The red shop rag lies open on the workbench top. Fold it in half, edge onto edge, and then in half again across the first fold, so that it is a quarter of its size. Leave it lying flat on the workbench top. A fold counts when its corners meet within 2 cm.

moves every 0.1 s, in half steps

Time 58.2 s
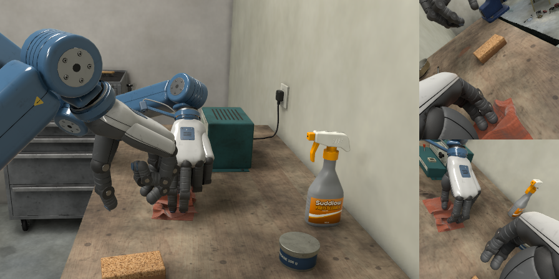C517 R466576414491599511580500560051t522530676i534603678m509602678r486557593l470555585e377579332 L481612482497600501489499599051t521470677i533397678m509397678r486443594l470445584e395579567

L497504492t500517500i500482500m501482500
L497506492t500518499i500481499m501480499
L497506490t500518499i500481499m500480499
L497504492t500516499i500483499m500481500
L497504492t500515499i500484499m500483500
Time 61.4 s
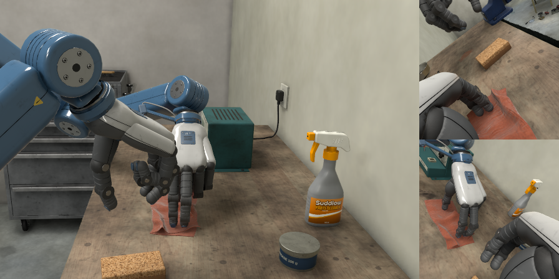C517 R466576414491599511580500560051t522530676i534603678m509602678r486557593l470555585e377579332 L482612474497600499489500599121t521504678i533364680m509360679r486442593l470444584e397580561

Lt500520496i500485498m500483499
Lt500515496i500486496m500489499
Lt500513496i500493498m500493499
L496502499t500503499i500498499
Lt500497501
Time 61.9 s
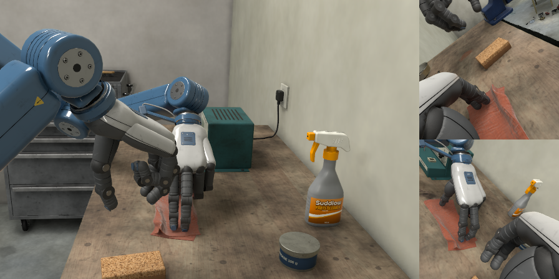C517 R466576414491599511580501560051t522530676i534603678m509602678r486557593l470555585e377579332 L482612474497600499489501599136t521521674i533351677m509346677r486442594l470444585e396580561

Lt500495502i500501501m499500500
L498502498t500495502m500501500
Lm500502500
Lt500495501m500503500
Lm500503501
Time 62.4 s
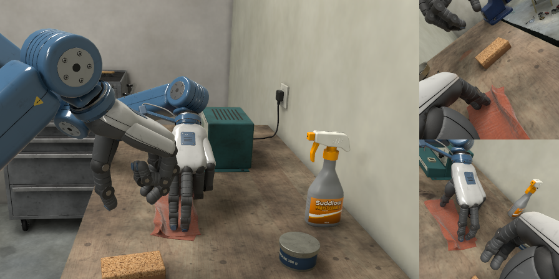C517 R466576414491599511580500560051t522530676i534603678m509602678r486557593l470555585e377579332 L482612474497600499489500599136t521517675i533353677m509347677r486442594l470444585e397580561

Lt500496501m500504501
hold
Lt500497501i501498499m500504501
Lm500505501
Li500498499
Li500496499
Li500495498m500504501
Li500494498
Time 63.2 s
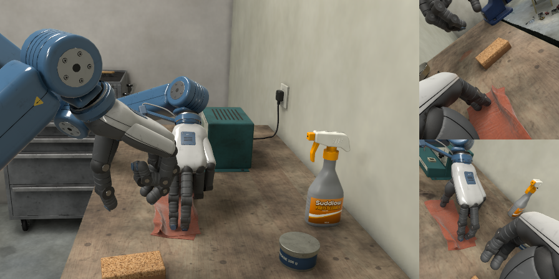C517 R466576414491599511580500560051t522530676i534603678m509602678r486557593l470555585e377579332 L482612474497600499489501599136t522515675i533354678m509350678r486442594l470444585e397580561

Lt500497500
hold
Lt500496501i501500500
Li500501501
Lt500497501
